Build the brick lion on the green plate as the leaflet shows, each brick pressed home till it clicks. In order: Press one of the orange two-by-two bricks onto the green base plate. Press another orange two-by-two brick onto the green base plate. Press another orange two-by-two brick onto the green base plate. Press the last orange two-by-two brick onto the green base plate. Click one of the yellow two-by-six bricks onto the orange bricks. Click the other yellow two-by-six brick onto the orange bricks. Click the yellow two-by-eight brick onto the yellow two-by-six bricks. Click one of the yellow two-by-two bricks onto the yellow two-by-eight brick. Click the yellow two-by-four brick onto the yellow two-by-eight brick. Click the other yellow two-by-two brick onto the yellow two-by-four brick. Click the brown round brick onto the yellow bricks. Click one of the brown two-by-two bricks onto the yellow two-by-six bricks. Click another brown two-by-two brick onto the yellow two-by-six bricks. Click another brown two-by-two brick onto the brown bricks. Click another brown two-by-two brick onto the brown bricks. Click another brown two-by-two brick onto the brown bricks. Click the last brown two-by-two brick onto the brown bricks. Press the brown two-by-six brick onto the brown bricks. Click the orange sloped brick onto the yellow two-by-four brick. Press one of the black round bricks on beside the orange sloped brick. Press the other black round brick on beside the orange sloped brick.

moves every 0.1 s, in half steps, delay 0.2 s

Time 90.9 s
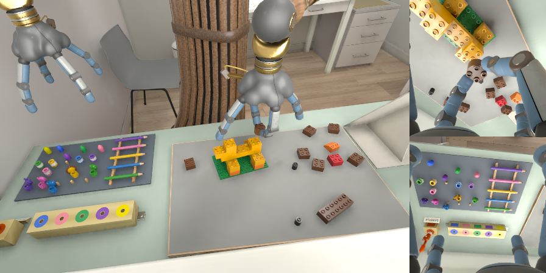C544 R389579394500600500583500444195t500390679i609500679m500609679r391500679e351516490 L528607368500600500475500597025t500521678i622500675m501477678r379500674e582526457

L498506504
L500500504
hold
Li506500496r494500496
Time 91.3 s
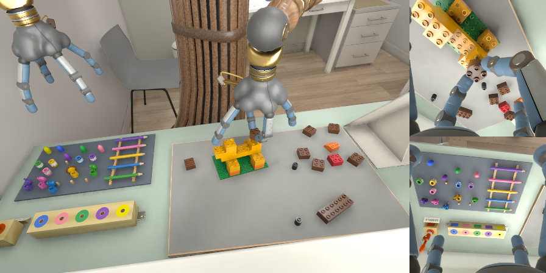C544 R390579394500600500583500444195t500390679i609500679m500609679r391500679e351516490 L526611367499600500475500597025t500521678i621500675m501477678r383500677e581527456

Lr493500495
Lr491500495
Li505500496r490500494
Li505500496r489500493
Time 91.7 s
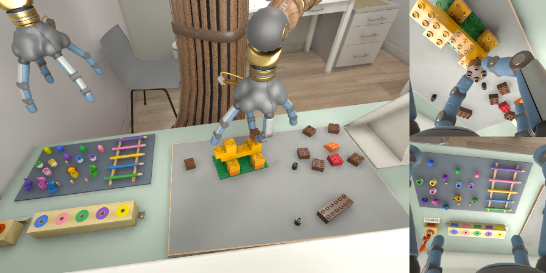C544 R389579394500600500583500444195t500390679i609500679m500609679r391500679e351516490 L526611367499600500475500597025t500521678i626500672m501477678r377500673e581527456

Li505500496
Li506500495r492500493
Li507500494r491500493
hold
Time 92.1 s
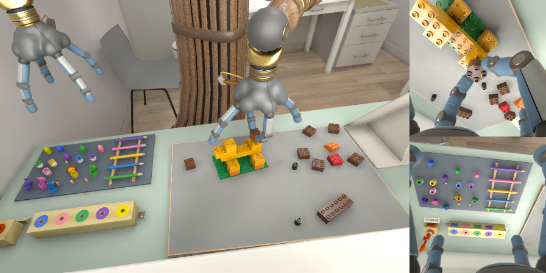C544 R390579394500600500583500444195t500390679i609500679m500609679r391500679e351516490 L526611367499600500475500597025t500521678i632500668m501477678r367500666e581527456

hold
L498504502
L498510504
L498512504
